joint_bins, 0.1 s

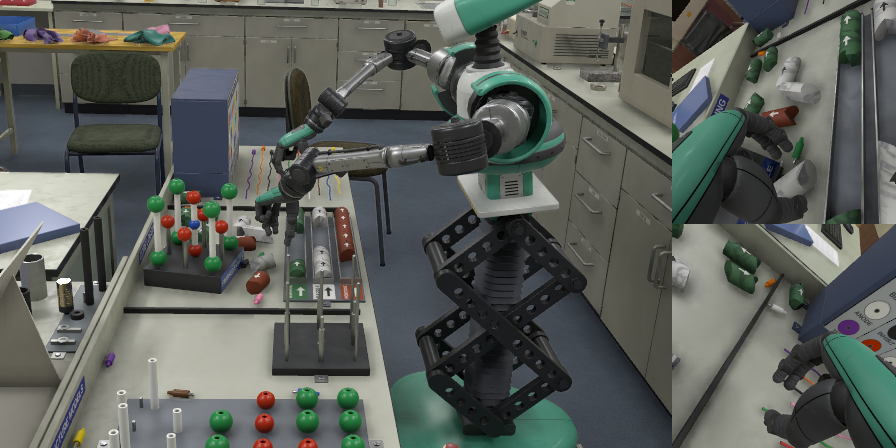R joints 117 64 -123 122 -129 55 -106, 504 -220 888, 1 0 -100, 100 -2 1, 28, tips 15 25 124, 24 68 126, 6 69 125, -9 41 66, -21 39 59. L joints 106 65 -113 102 110 -37 -33, 526 215 882, 5 -3 -100, -56 83 -5, 47, tips 15 -16 125, 24 -78 126, 6 -78 126, -10 -40 66, -21 -40 59. Torso joints 234. Base. Camera 492 1932 1562, -5 -93 -36, -100 4 3

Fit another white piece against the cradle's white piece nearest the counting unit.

128 128 128 128 128 128 128 75 128 128 128 128 128 128 128 128 128 128 128 128 128 128 128 124 126 129 123 129 134 126 134 128 128 128 128 128 128 128 128 128 128 128 128 128 128 128 128 128 128 128
